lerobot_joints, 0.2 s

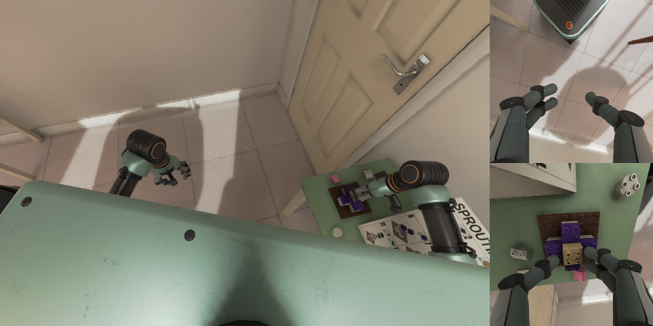R joints -9 37 107 42 -91 -103, 387 -368 822, 5 10 -99, -41 91 7, 37, tips 0 -27 144, 12 27 146, -12 27 146. L joints -18 25 124 24 -104 -34, 318 309 838, 0 0 -100, -67 74 0, 42, tips 0 30 146, 12 -29 147, -12 -28 146. Torso joints 761. Base. Camera 113 11 1501, 43 8 -90, 19 -98 0
{"right_j1.pos": -9.1, "right_j2.pos": 37.1, "right_j3.pos": 107.3, "right_j4.pos": 42.1, "right_j5.pos": -90.7, "right_j6.pos": -103.2, "right_grip.pos": 29, "right_thumb_x.pos": 0.0, "right_thumb_y.pos": -27.1, "right_thumb_z.pos": 144.0, "right_index_x.pos": 11.5, "right_index_y.pos": 26.7, "right_index_z.pos": 146.2, "right_middle_x.pos": -11.5, "right_middle_y.pos": 26.9, "right_middle_z.pos": 146.1, "left_j1.pos": -17.8, "left_j2.pos": 25.1, "left_j3.pos": 124.4, "left_j4.pos": 24.5, "left_j5.pos": -103.5, "left_j6.pos": -33.9, "left_grip.pos": 33, "left_thumb_x.pos": 0.0, "left_thumb_y.pos": 29.9, "left_thumb_z.pos": 145.7, "left_index_x.pos": 11.5, "left_index_y.pos": -29.0, "left_index_z.pos": 146.6, "left_middle_x.pos": -11.5, "left_middle_y.pos": -28.5, "left_middle_z.pos": 146.1, "t1.pos": 761.1, "forward.pos": 0.0, "left.pos": 0.0, "turn_left.pos": 0.0}

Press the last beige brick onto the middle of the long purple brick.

{"right_j1.pos": -8.8, "right_j2.pos": 39.1, "right_j3.pos": 107.5, "right_j4.pos": 42.0, "right_j5.pos": -91.6, "right_j6.pos": -102.7, "right_grip.pos": 31, "right_thumb_x.pos": 0.0, "right_thumb_y.pos": -27.8, "right_thumb_z.pos": 144.7, "right_index_x.pos": 11.5, "right_index_y.pos": 27.6, "right_index_z.pos": 146.7, "right_middle_x.pos": -11.5, "right_middle_y.pos": 26.7, "right_middle_z.pos": 146.0, "left_j1.pos": -17.8, "left_j2.pos": 25.0, "left_j3.pos": 124.3, "left_j4.pos": 24.4, "left_j5.pos": -103.5, "left_j6.pos": -33.9, "left_grip.pos": 33, "left_thumb_x.pos": 0.0, "left_thumb_y.pos": 29.3, "left_thumb_z.pos": 145.8, "left_index_x.pos": 11.5, "left_index_y.pos": -29.4, "left_index_z.pos": 146.6, "left_middle_x.pos": -11.5, "left_middle_y.pos": -28.6, "left_middle_z.pos": 146.0, "t1.pos": 761.1, "forward.pos": 0.1, "left.pos": 0.1, "turn_left.pos": 0.0}
